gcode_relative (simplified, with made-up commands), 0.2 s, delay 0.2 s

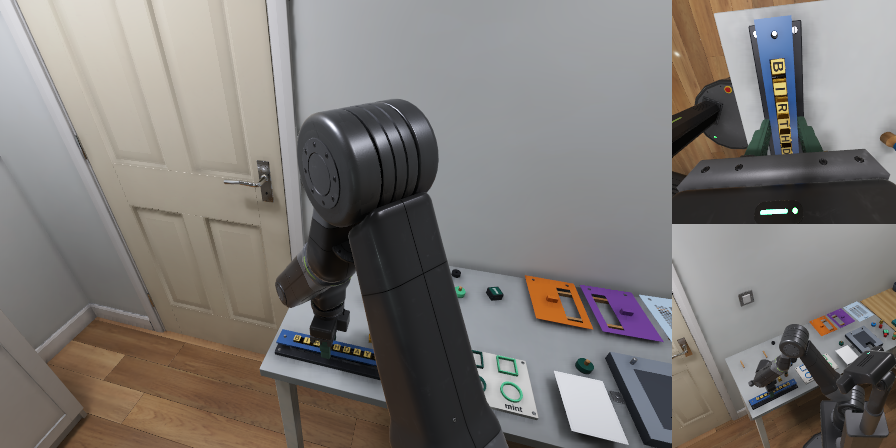R 216 410 842, 0 0 -100, 87 50 0, 37. Base. Camera -107 65 1506, 58 58 -57, 71 -71 0

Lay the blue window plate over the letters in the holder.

G91 G1 X-0.2 Y-0.2 Z-1.2 A0.3 B0.4 C0.0 S52.4
